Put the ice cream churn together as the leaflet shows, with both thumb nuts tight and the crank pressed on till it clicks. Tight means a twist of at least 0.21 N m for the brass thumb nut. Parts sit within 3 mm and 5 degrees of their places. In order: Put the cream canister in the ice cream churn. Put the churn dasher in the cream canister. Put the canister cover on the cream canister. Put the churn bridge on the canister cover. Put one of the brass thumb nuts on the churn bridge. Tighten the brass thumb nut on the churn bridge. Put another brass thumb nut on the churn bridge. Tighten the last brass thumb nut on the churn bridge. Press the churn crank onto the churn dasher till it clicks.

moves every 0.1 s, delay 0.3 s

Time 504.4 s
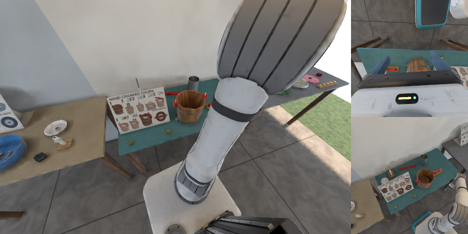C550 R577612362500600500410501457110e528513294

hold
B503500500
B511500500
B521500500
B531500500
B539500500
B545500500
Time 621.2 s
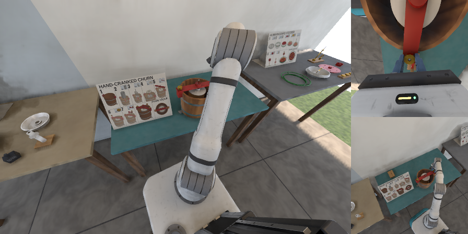C550 R566611423501600500462500593028e538531337

R500499499500537500500
R500499499500537500500
R500499500500499500500
hold
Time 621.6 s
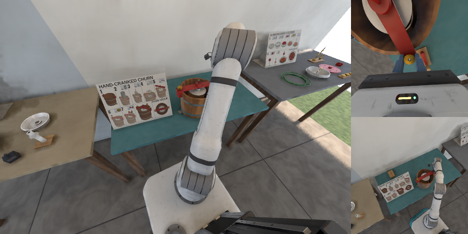C550 R566611423500600500516500599028e538531337

R500500500500491500500
hold
hold
R500500499500499500516
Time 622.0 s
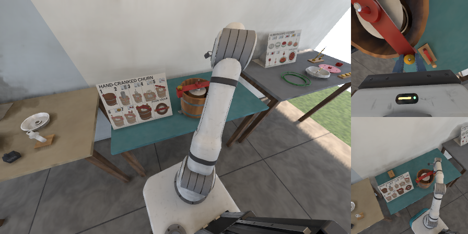C550 R566611424500600500522500598028e538531338

hold
hold
hold
hold
hold
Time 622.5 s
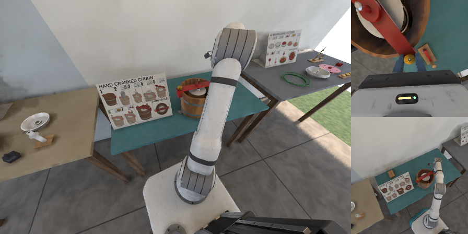C550 R566611423500600500521500598038e538531337

R500493500
R500486501
R501477501
R503473503500498500503
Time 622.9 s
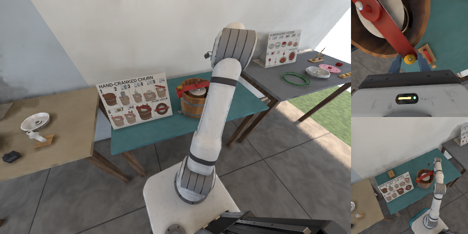C550 R566610423500600500521500598044e538531337

R510479508500497500500
R517491514500496500500
R525508520500494500500
R529521524500491500500
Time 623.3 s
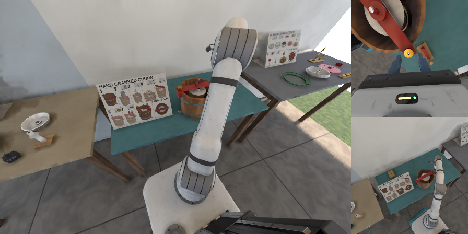C550 R568600425501600501518499598047e539531338

R528537524500489500500
R525549521500488500500
R520557517500487500500
R516559513500487500500
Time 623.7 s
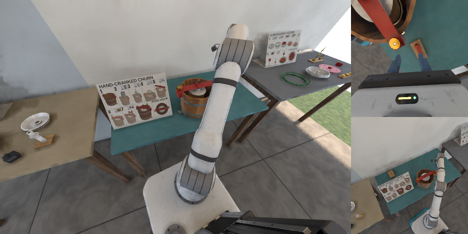C550 R580608434500600500506500600047e546542348

R511553509500489500500
R508544506501492500500
R505531504501495500500
R503519502
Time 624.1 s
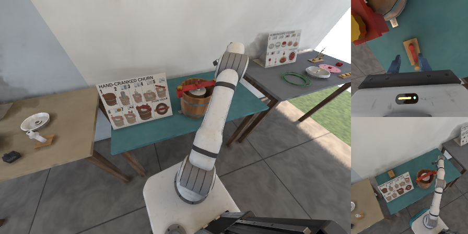C550 R587632440500600499488501599047e551555357

R501508501
hold
hold
R500505500
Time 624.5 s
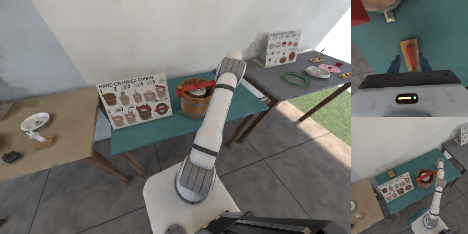C550 R588642442500600500483500599047e553559359

R501511500500499500500
R501522500
R500531499
R500533500
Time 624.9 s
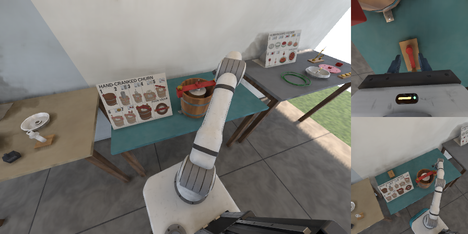C550 R589644442500600500483500599047e553560360

R500529500
R500520500
R500512499
R500506499
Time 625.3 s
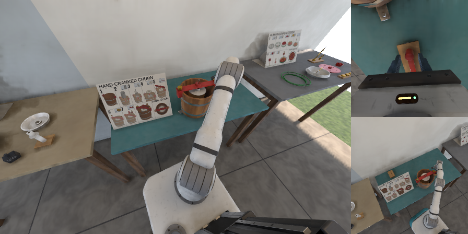C550 R589657442500600500483500598047e555565362

R500502500
hold
R500499500500500500460
R500500500500500500460
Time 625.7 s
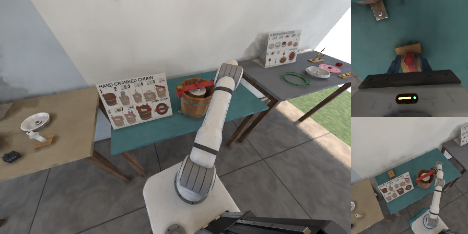C550 R589661442500600500483500598047e555566363

R500500500500500500460
R500500500500500500460
hold
hold
hold
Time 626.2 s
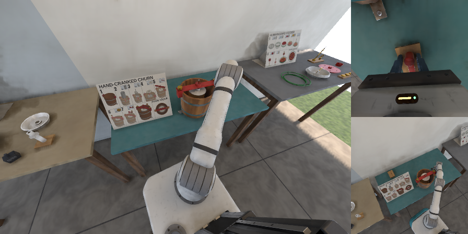C550 R589661442500600500483500598027e555566363

hold
R500493500
R500485500
R500473500
R499462499
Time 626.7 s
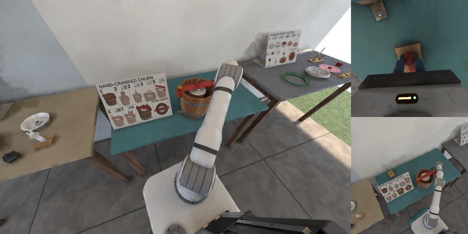C550 R589660442500600500483500598025e555566363

R498449499
R495441498
R491438495
R486439492
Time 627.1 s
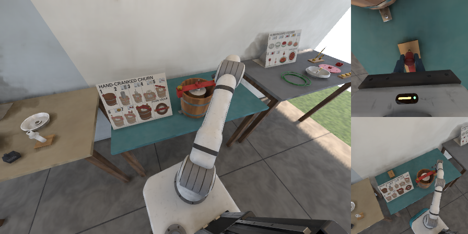C550 R588644441500600500483500598025e553559359

R481441490
R477443488
R472446485
R468449482
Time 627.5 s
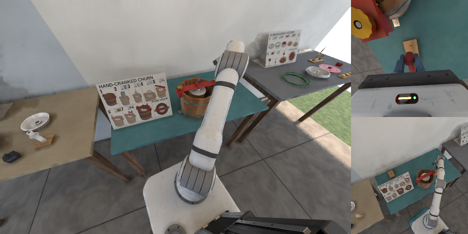C550 R582618438500600500483500598025e548548353

R463455480499499500500
R459460478
R453470474
R450481472500500500500
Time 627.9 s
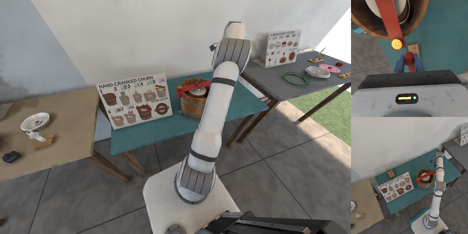C550 R569597431500600500482500598025e540536343

R450494473
R454504475
R465513481
R477518487
